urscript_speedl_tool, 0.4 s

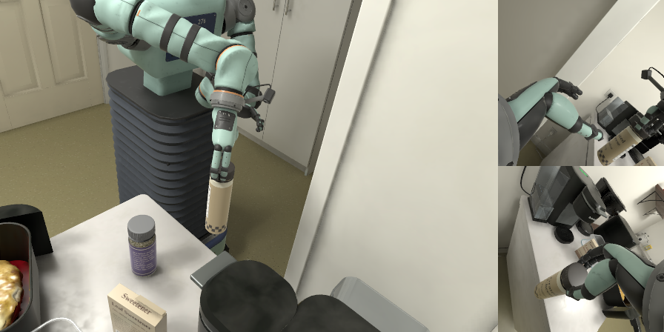R 4 451 594, 0 100 1, -14 1 -99, 40, tips 9 11 104, 18 64 105, 3 64 105. L 40 480 824, -4 0 -100, -100 0 4, 74, tips 12 4 105, 18 -83 105, 3 -82 105. Camera 1526, 7 59 80, 99 -12 0

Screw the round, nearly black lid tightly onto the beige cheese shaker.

speedl(in_tool([-0.018, 0.257, 0.036, 0.02, -0.01, -0.47]), a=5) # right
rq_move(177) # right
set_thumb([0.000, 0.000, 0.000]) # right
set_index([0.000, 0.000, 0.000]) # right
set_middle([0.000, 0.000, 0.000]) # right
speedl(in_tool([0.000, 0.000, 0.000, 0.00, 0.00, 0.00]), a=5) # left
rq_move(19) # left
set_thumb([0.000, 0.000, 0.000]) # left
set_index([0.000, 0.000, 0.000]) # left
set_middle([0.000, 0.000, 0.000]) # left
